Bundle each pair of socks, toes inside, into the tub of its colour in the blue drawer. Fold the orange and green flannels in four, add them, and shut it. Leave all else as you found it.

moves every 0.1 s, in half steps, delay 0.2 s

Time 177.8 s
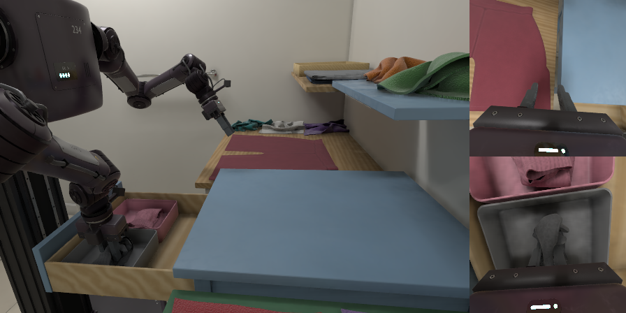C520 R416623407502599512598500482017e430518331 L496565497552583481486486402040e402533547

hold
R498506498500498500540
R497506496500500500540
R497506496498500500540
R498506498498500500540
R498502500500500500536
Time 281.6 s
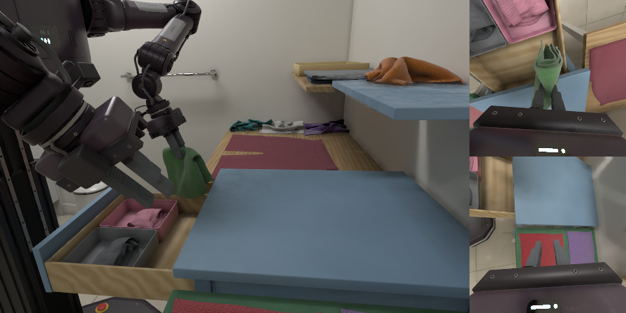C520 R475543335551578536586450488024e372472282 L461567449536593496546486588012e461467514

L496498500
L496500498500502500500
hold
hold
L498498502
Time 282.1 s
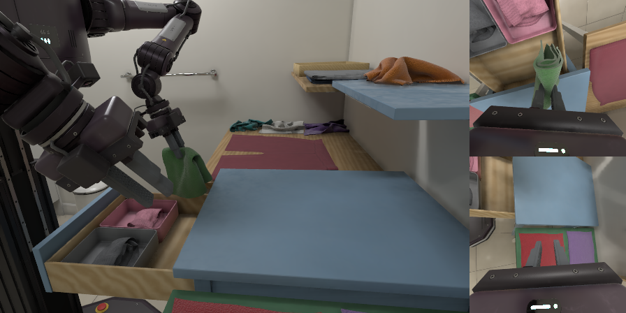C520 R475543336551578536586450488024e372472282 L460567448536593496546486588012e461467513

hold
hold
hold
hold
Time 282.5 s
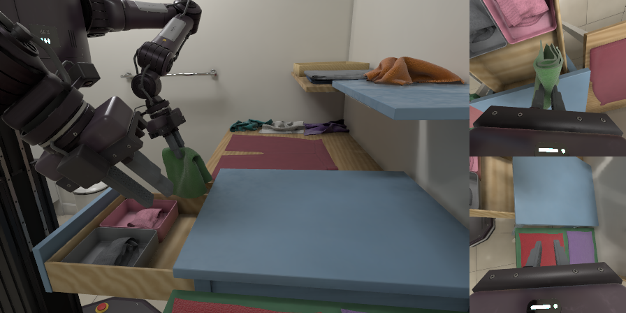C520 R475543336551578536586450488024e372472282 L461567448536593496546486588012e461467514

hold
hold
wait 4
L498502504e493506512
L499508510498500498500e479514527
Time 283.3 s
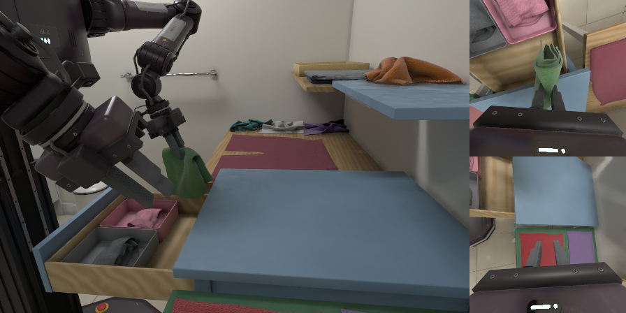C520 R475543336551578536586450488024e372472282 L461567448536593496546486588012e461467514

Re506496500 L499514516498498498500e462526542
L497518520496498498500e445526555
L499522522496498498500e439522555
L499526524496496498500e435524552
